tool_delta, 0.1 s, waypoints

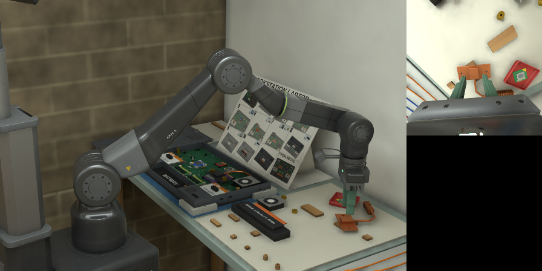R 401 765 1546, 0 100 0, 0 0 100, 38. Base. Camera 827, 0 34 94, 100 -1 0

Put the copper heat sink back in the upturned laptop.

R500500508 B500500500
